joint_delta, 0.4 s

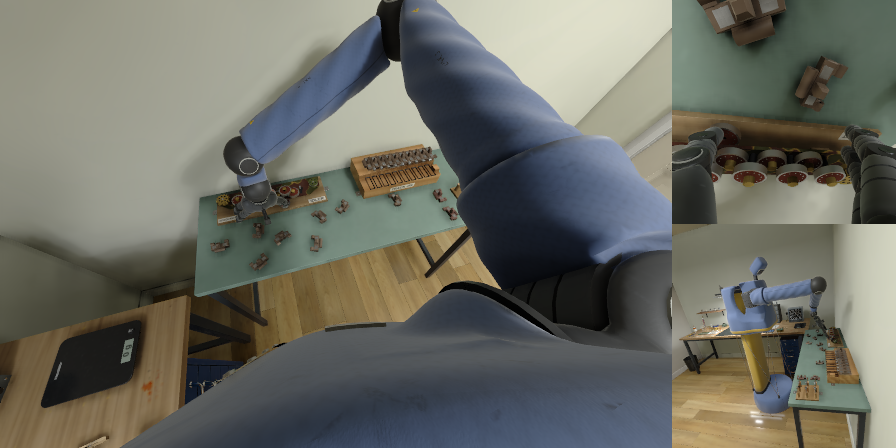R joints 96 11 -118 115 -60 -32 94, 684 108 846, 44 14 -89, -13 99 9, 152, tips 0 -91 176, 15 90 178, -15 89 178. Torso joints 725. Base. Head -16 57. Camera 125 -22 1527, 52 -15 -84, -27 -96 0

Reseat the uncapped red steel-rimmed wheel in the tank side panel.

R494498493494509494494500t500501500i500500499m500500500 T505 B500500500
